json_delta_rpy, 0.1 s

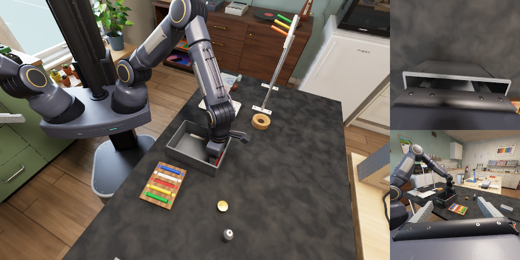R 431 -87 285, 12 99 -7, 99 -11 10, 110. L 446 459 21, 5 6 -100, 76 -64 0, 74. Camera 793 257 622, -63 19 -75, 25 97 4

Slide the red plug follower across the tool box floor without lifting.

{"left": {"position": {"x": -6.6, "y": -8.5, "z": -0.2}, "grip": 0.63}}
